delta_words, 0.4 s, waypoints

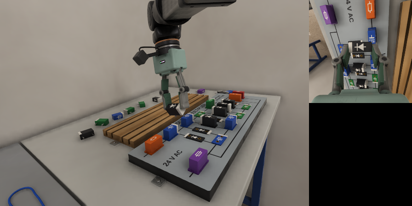R 43 140 429, 6 97 -24, -69 22 69, 45. Base. Camera 256, -3 30 95, 100 9 0

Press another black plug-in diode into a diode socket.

R right 69 down 21 away 29 tipnear 10 ccw 2 tipleft 24 close 15
